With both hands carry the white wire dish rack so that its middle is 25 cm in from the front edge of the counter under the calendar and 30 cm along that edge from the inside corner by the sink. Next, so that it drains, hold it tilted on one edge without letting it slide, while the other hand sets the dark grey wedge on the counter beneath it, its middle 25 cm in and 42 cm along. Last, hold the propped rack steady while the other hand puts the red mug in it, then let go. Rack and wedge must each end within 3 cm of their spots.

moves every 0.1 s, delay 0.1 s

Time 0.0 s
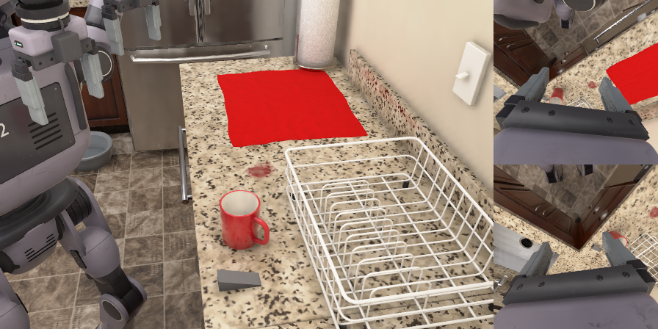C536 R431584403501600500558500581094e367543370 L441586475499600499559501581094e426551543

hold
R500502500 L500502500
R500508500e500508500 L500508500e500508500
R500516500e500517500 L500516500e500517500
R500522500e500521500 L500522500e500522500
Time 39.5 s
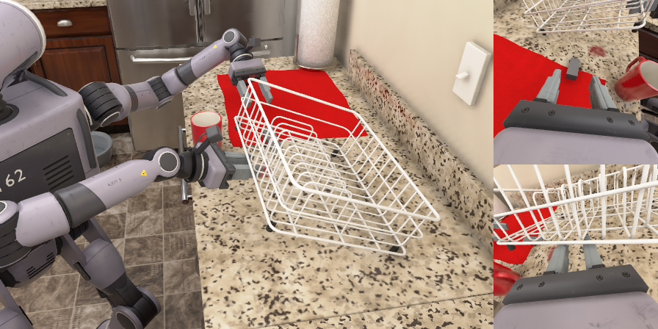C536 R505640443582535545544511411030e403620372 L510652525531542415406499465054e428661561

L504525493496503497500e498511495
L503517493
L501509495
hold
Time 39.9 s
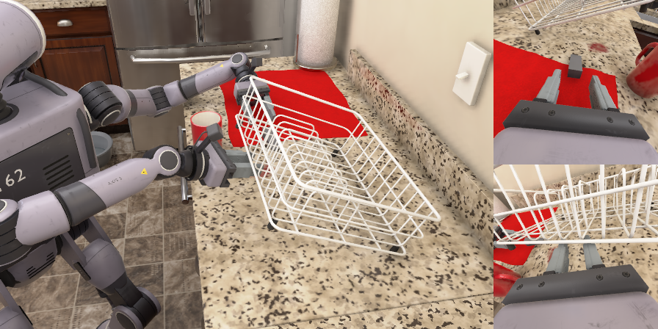C536 R505640443583534545544511411030e403620372 L511660522530537412405500467054e428664559

hold
hold
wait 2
L500500501
hold
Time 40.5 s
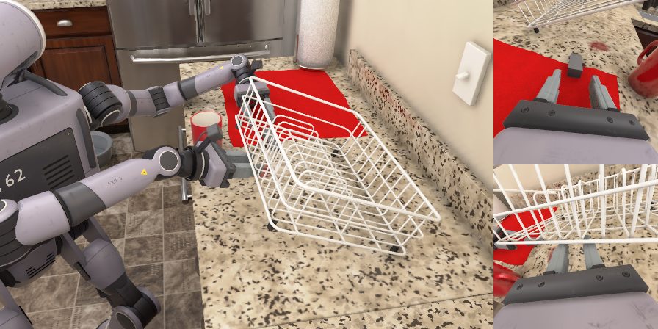C536 R505640443583534545544511411030e403621372 L511660522530538413406500467054e427664559

hold
hold
Le498497503
L499500500e495490507
Le493484509
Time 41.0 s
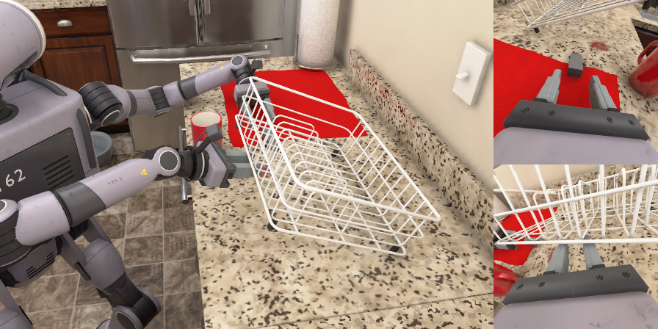C536 R505640443583534545544511411030e403621372 L511660522530538413406500467054e426662561

Le493482509
Le494481509
R501499500 L500500501e495481508
Le496482507
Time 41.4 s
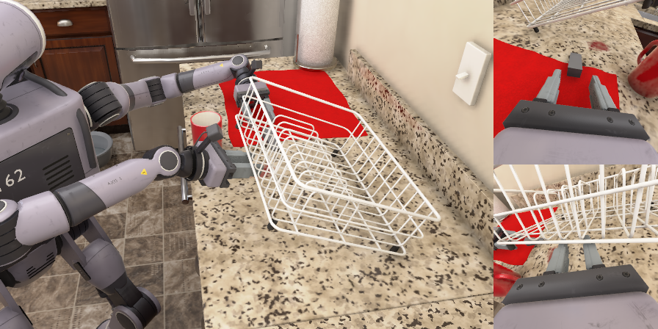C536 R505640443582534545544511411030e403621372 L511660522530538413406500467054e424654565

Le496482506
Le497482505
Le498481505
hold
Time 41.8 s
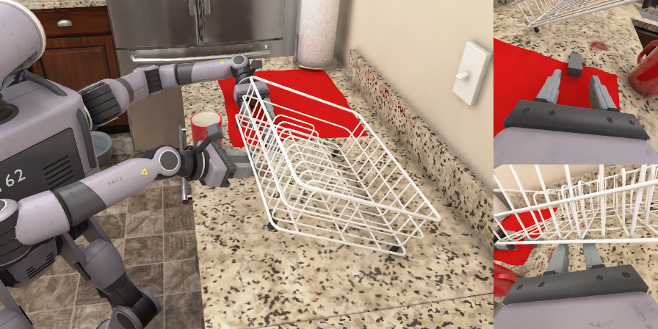C536 R505640443583534545544511411030e403621372 L511660522530538413406500467054e423645567

hold
hold
hold
L502502493
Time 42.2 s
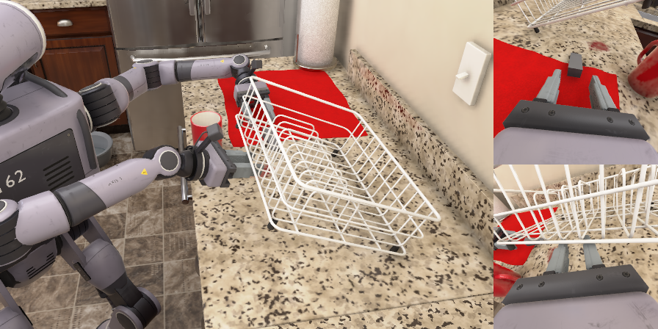C536 R505640443583534545544511411030e403621372 L511660522531538413406500467054e422645567

L505504487
L507503483
L507503482
L506502482
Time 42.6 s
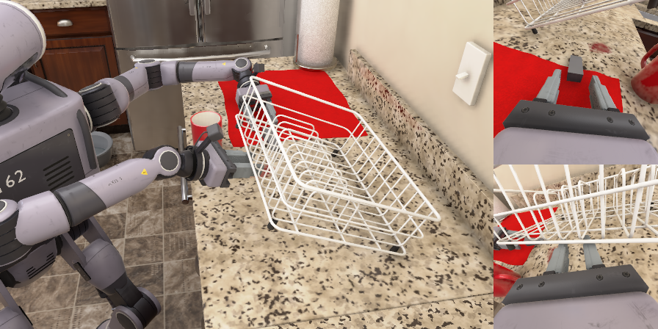C536 R505640443583534545544511411030e403621372 L513662516530538413406500467054e425644567

L506502484
L505502486
L504501488
L502500493
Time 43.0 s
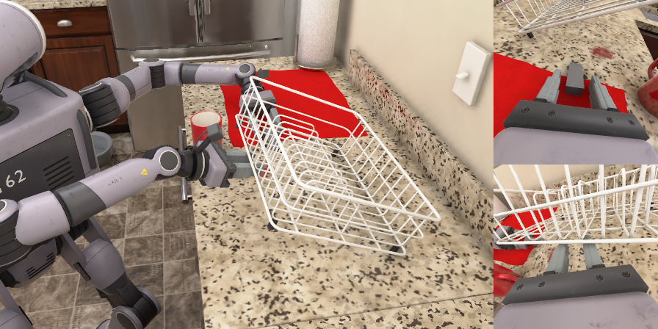C536 R505640443583534545544511411030e403621372 L516662509530538413406500467054e428643566

hold
hold
L500500500500500499460
L500500500500500499460
L500500500500500500460
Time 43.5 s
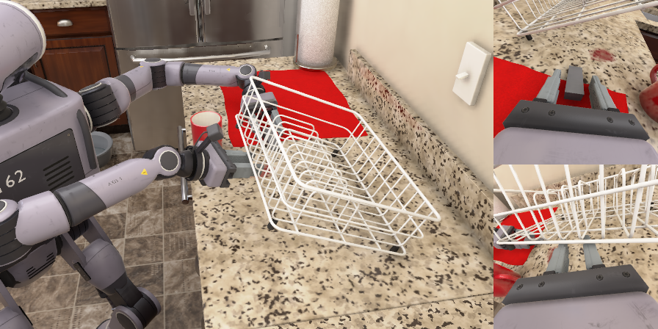C536 R505640443583534545544511411030e403621372 L516662508531538413406500467054e428643566

hold
L500500500500500500464
hold
hold
